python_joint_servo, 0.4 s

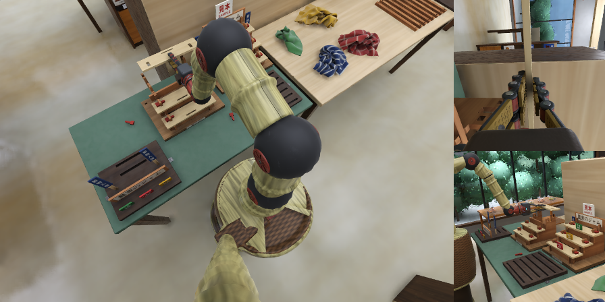R joints 5 8 62 86 -4 -61 -88, 769 -43 241, 100 -2 -10, 9 -1 100, 9. Torso joints 248. Base. Camera 24 159 911, 29 -21 -93, -57 -82 0
arm.servo_j([0.084, 0.145, 1.089, 1.498, -0.077, -1.071, -1.531])
arm.gripper.move(0.009)
torso.move(0.248)
base.move(0.000, 0.000, 0.000)

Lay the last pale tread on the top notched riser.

arm.servo_j([0.041, 0.289, 1.140, 1.375, -0.051, -1.236, -1.548])
arm.gripper.move(0.000)
